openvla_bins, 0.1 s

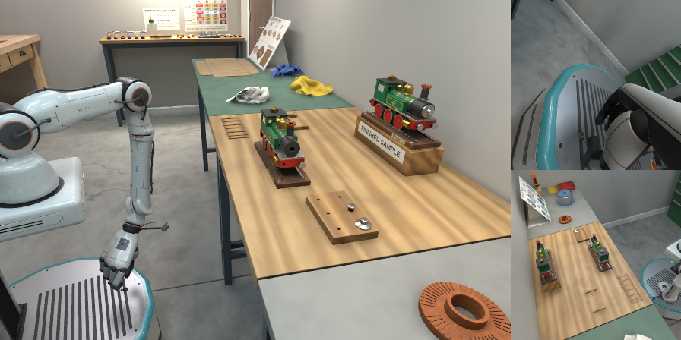R -493 416 1205, -25 86 44, -13 42 -90, 13, tips 24 42 155, 24 91 157, 9 62 105, -14 57 94, -30 56 85. Base. Camera 1260, 1 -88 -48

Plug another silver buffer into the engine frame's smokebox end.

128 133 131 126 130 125 24 128 128 128 128 128 128 128 128 128 128 128 128 128 128 128 128 128 128
